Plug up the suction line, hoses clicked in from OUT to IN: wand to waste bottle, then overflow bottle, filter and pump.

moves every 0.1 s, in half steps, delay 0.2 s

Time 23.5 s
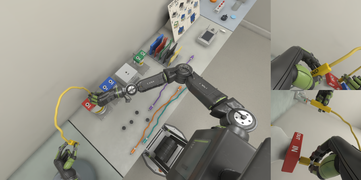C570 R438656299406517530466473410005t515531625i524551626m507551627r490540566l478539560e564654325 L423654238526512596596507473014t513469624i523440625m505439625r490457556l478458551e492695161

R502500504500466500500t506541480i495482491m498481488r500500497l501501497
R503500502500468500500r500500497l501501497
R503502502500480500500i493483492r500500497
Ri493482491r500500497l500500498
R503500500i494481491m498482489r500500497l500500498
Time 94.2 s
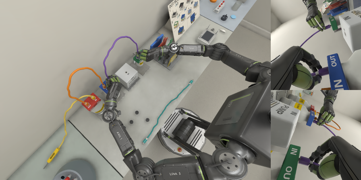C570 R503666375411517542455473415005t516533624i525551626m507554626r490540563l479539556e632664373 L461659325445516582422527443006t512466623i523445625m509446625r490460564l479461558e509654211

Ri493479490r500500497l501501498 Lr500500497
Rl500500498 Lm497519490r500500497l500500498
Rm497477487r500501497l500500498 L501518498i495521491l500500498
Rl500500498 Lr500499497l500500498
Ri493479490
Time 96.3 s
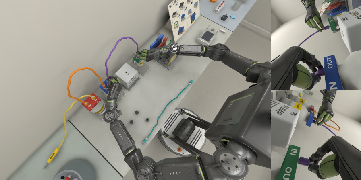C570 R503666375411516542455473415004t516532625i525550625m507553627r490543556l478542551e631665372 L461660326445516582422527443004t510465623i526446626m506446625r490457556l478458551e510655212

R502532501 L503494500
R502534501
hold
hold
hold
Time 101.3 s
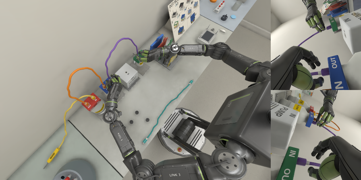C570 R506666373411517542455473415027t515525624i524568625m506568625r490541566l479539560e635663374 L462658323446518582422526443028t515475624i524432625m506432625r490460566l478461560e509653207

R565498480508486483500 L526494464478512508500
R580506479511478473500 L525504461464520513500
R593516476513472464500 L524512460454526517500
R603522476515466456500 L523518457444528519500
R608528476518460448500 L526524454437528522500
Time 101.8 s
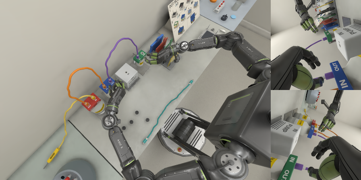C570 R524667367410532530465488407027t515525624i524568625m506568625r490541566l479539560e649644383 L469660314456534583413505452028t515475624i524432625m506432625r490460566l478461560e508641200

R611528475519458446500 L531528448434524522500
R611528473519460446500 L540534440433516524500
R608528470519460446500 L548540429433508524500
R606528469519458446500 L556542419436504523500
R605528470519458446500 L558544413440508519500
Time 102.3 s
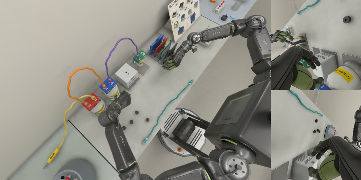C570 R553677358427568508502514401027t515525624i524568625m506568625r490541566l479539560e658624385 L478670297458570558410463479028t515475624i524432625m506432625r490460566l478461560e507628200

R603528469521458448500 L559542409444514509500
R602530468521458448500 L559540406450524499500
R603530466519458446500 L560536405456532491500
R600532467519460446500 L560534402460538483500e508500483
R594534467518462451500 L560532402460542476500
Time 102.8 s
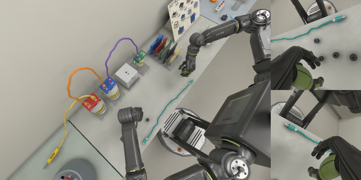C570 R583687349466594502547519414027t515525624i524568625m506568625r490541566l479539560e654618385 L494683271459587526413454516028t515475624i524432625m506432625r490460566l478461560e509626194

R579540473517466460500 L560532405461542475500
R563544478513474467500 L558534411466540476500
R542542485507482478500 L549540424470534479500
R525536491504490488500 L541544441475526483500
R511526496502496494500 L528542461483518489500
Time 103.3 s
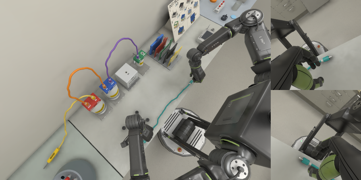C570 R603699343498599510573508432027t515525624i524568625m506568625r490541566l479539560e642619384 L509693245482598505421483558028t515475624i524432625m506432625r490460566l478461560e511628190

R504516498 L517536478491510493500
R503506500 L510528490495504496500
L505516497
L503506500
hold
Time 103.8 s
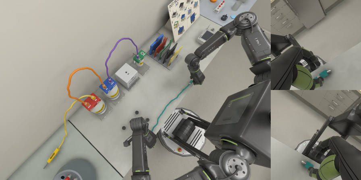C570 R605703342501599511575507434027t515525624i524568625m506568625r490541566l479539560e640621384 L513702239488599498426493567028t515475624i524432625m506432625r490460566l478461560e510631191

hold
R500500500
R497506498 L502506501
R495514493e482502496 L503514502
R492524494500502500500 L505522504501500498500e495500509
R494528495 L505528504
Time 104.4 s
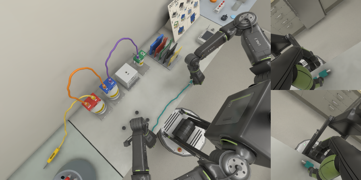C570 R604704342501599511575507434027t515525624i524568625m506568625r490541566l479539560e638621383 L513704239488599498426493566028t515475624i524432625m506432625r490460566l478461560e510632191

R498526496 L503524502
R501520498 L503518500
R503518500 L503518500
R503518500 L503518500
L503510500
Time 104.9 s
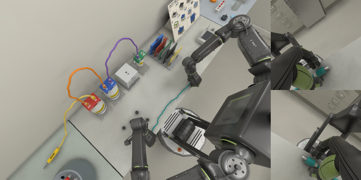C570 R602711341501599511574507433027t515525624i524568625m506568625r490541566l479539560e635625383 L513711240489599498425493566028t515475624i524432625m506432625r490460566l478461560e509633193

hold
R500502500502500501500
Rm501501501
Rm501502502 Lm500499502
R500502503t500504500i500496500m500498501 Lt500495500i500504500m500503501
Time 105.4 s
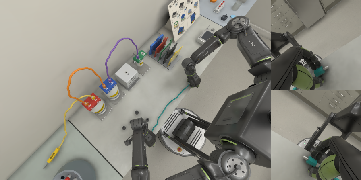C570 R603713341501599511574507433027t515525624i524568625m506567624r490541566l479539560e635626383 L514713240490599498426493566027t515475624i524432625m506433624r490460566l478461560e509634194

R501502506m500497501 L499500502
R502502507t500504500i500496500 L496500502t500495500i500504500m500504501
R501500506t500504500i500496500m500497501 L496500502t500496500i500504500m500504501
Ri500496500m500497501 Lt500496500i500504500m500504501
Rt500503500i500495500m500496501 Lt500501500i500505500m500499500
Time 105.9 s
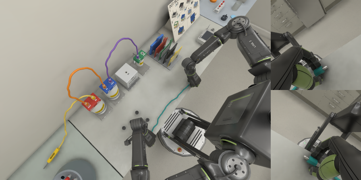C570 R602712342501599511574507433018t515530624i524563625m506563624r490541566l479539560e635626383 L513712240490599498426494566018t515470624i524437625m506437625r490460566l478461560e509634194

Rt500501500i500499500m500501501 L500500500t501494498i499502499m500502499
Rt501511497i499496499m500497499r500500499l500500499 Lt502483494i499506497m500506497r500500498l501500498
R502502501t502522492i498491496m499493496r500500497l500500497 Lt503473490i498510496m500511496r500500497l501500497
Rt503528489i498487495m499488495l501500497 Lt503472489i498513495m499512495
Rr500500497 Lt503474490r500500497l501500497
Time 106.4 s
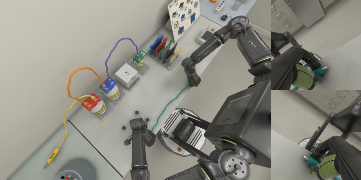C570 R602712342501599511574507433014t515532624i524561625m506561625r490541565l478539559e635626383 L513713240489599498426493566014t515467624i524439625m506438624r490460564l479461558e509634194

R503498500i498486495m499488495r500500497l501501498 L500496500m499512495r500500497
R503492500500500500500l501500498 L502490501l500500498
R502482501499500502500r500500497l500500498 L503480500502500501500r500500497l500500498
R502464504498500506500l500500498 L503464500507498501500
R503448505496500515500r500501497l500500498 L503452502513498500500r500499497l500499498
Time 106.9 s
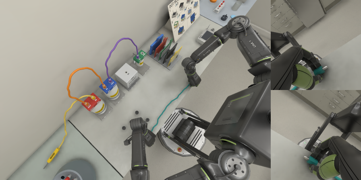C570 R602711342500599511574507433013t515533624i524561625m505561624r490540560l479540555e636625383 L513711240489599499426493566013t515467624i524439625m506439625r490460560l479461555e509633193

R507440508495500526500t503523492i498488496m501489496l500501498 L504448508524498499500
R506440515493500535500t502518494i498490497m501492497r500501498l500501498 L503448512532498498500
R501442518492502539500l500501498 L499450517537496498500r500499498l500499498
R497444520493502541500m499491496r499501499 L495454522537494498500
R490448523493504541500l500501499 L492458527538494497500
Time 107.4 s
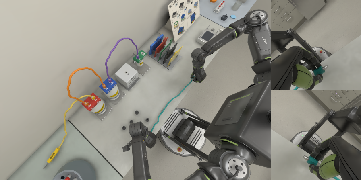C570 R602696345475597506570522432013t515533624i524561625m507561625r490541557l478541552e657619385 L513698244490597522424478561013t515467624i524439625m506439625r490459557l479459552e515629181

R485450526493506541500 L491460531538494497500r499499499l500499499
R479452527492506542500r500501499 L488460534538492497500
R475454529491508541500 L485460539538490497500
R471458528492510539500 L484464543538488497500
R465460528492510539500 L482466549537486496500
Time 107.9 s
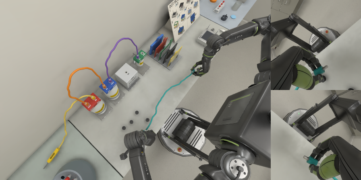C570 R596681352440580502553542426013t515533624i524561625m506561625r490543556l478542551e680621381 L510686254490583554419461544013t515467624i524439625m506439625r490458556l478458551e521628173

R458462531492512539500 L482468555538484494500
R452464531492514539500 L482470562538484494500
R443468527490516538500e508500496 L481472569535484494500
R437470522492518537500 L483474576533484493500
R428472520492520537500t502519493i498489496m500490495 L486476586535482492500
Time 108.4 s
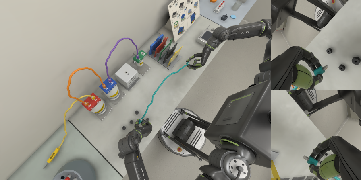C570 R582670360416554506526550418013t515533624i524561625m506561625r490543556l478542551e688623378 L504677271484561577412455517013t515467624i524439625m506439625r490458556l478458551e521628173

R422476518490520535500t503522492i498488496m500489495 L485480593535480492500
R415480517488522534500t503525490i498486495m500488494 L486482598533480493500e471506543
R411484516488526534500t503526489m499487494 L488486603532480492500e469508552
R408486517487528533500 L486488606531478489500e469518559
R407490518486528530500 L483494606530478488500e469524565
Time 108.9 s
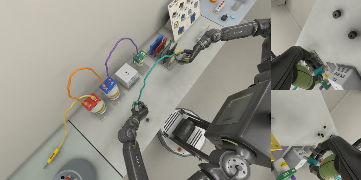C570 R559663367406525522492545411013t515533624i525560625m507561625r490543556l478542551e679624381 L499671297472537589409462488013t515467624i524439625m506439625r490458556l478458551e514630184

R406496520485530529500 L480498606530478488500
R406500520485532526500t503526490i496485495 L478500605527478488500
R410502521483530522500 L478504600524480489500
R416502523482530519500 L477506594523482487500
R426506523482528516500t502527489i498484494m500487495 L477508584520482488500
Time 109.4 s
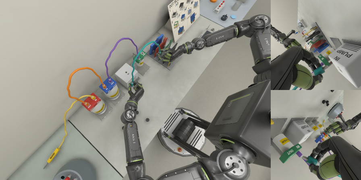C570 R534661375411507546457526413011t516534624i523561626m505560624r490543556l478542551e657626385 L492670326457519588410479461013t515467624i524439625m506439625r490458556l478458551e507640203

R431508522483528515500 L477508574517484491500
R435508520483526512500 L478508570517486491500t501474490r500499500
R441506517484526510500 L480508564515486491500
R454504513485522509500 L486504547511490493500
R472502506488516503500 L492500529508494496500
